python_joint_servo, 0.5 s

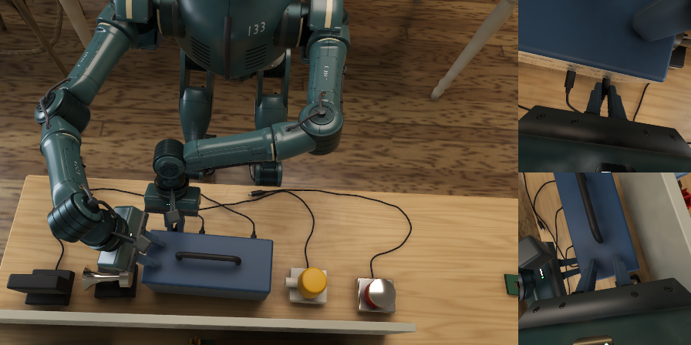R joints 85 21 -57 58 -89 95 -49, 601 -99 155, 4 47 -88, 100 -8 0, 29. L joints 98 -1 -98 78 -106 79 82, 525 -85 64, 43 0 -90, -1 -100 0, 12. Torso joints 245. Base. Camera 766 66 959, -41 3 -91, -6 100 6
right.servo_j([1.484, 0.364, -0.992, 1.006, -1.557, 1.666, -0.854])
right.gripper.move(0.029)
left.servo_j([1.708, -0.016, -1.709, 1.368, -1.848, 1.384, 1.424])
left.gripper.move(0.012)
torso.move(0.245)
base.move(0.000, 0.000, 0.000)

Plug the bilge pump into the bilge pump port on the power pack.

right.servo_j([1.464, 0.359, -1.002, 1.007, -1.564, 1.654, -0.856])
right.gripper.move(0.030)
left.servo_j([1.706, -0.014, -1.711, 1.369, -1.852, 1.380, 1.423])
left.gripper.move(0.027)
torso.move(0.244)
